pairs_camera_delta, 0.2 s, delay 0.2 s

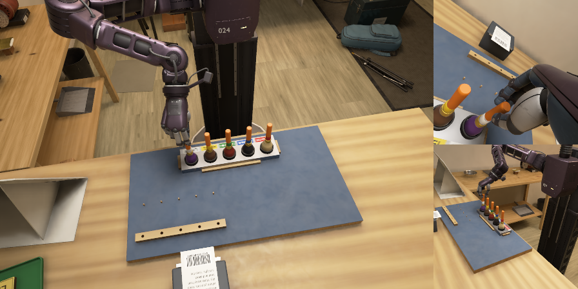R -81 -14 727, 10 64 76, -11 76 -63, 9, tips 13 27 104, 21 48 106, 6 49 105, -9 35 48, -18 35 44. Base. Camera 719, -6 -59 -81

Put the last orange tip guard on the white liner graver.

position x=-1 y=-15 z=-18 grip=+31 thumb thumb_x=+0 thumb_y=-14 thumb_z=-1 index index_x=-1 index_y=+17 index_z=-1 middle middle_x=+0 middle_y=+17 middle_z=+0 ring ring_x=+0 ring_y=-1 ring_z=+4 little little_x=+1 little_y=-2 little_z=+3 | base forward=+0 left=+0 turn_left=+0.0
